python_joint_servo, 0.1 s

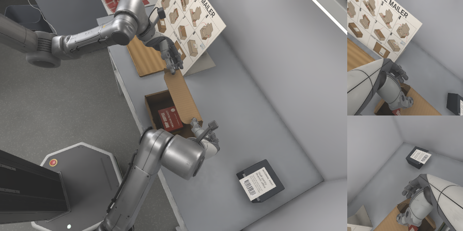R joints 12 22 -22 121 19 -84 119, 601 -157 1016, 34 77 -54, 48 -64 -60, 51, tips 13 16 134, 25 83 135, 7 83 135, -11 84 132. L joints 18 13 -21 114 22 -85 103, 621 81 1021, 15 -83 -54, -64 -50 59, 48, tips 13 -19 134, 25 -83 135, 6 -83 135, -12 -83 131. Torso joints 888. Base. Camera 362 -311 1622, 26 34 -90, 90 -42 10
right.servo_j([0.216, 0.379, -0.389, 2.104, 0.330, -1.466, 2.076])
right.gripper.move(0.051)
right.move_thumb(0.013, 0.016, 0.134)
right.move_index(0.025, 0.083, 0.135)
right.move_middle(0.007, 0.083, 0.135)
right.move_ring(-0.011, 0.084, 0.132)
left.servo_j([0.316, 0.221, -0.360, 1.981, 0.392, -1.488, 1.791])
left.gripper.move(0.048)
left.move_thumb(0.013, -0.019, 0.134)
left.move_index(0.025, -0.083, 0.135)
left.move_middle(0.006, -0.083, 0.135)
left.move_ring(-0.012, -0.083, 0.131)
torso.move(0.888)
base.move(0.000, 0.000, 0.000)

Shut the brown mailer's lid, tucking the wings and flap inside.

right.servo_j([0.196, 0.352, -0.409, 2.085, 0.272, -1.445, 2.100])
right.gripper.move(0.047)
right.move_thumb(0.014, 0.020, 0.133)
left.servo_j([0.285, 0.222, -0.414, 1.984, 0.304, -1.451, 1.897])
left.move_thumb(0.014, -0.019, 0.134)
left.move_index(0.025, -0.083, 0.136)
left.move_middle(0.006, -0.084, 0.135)
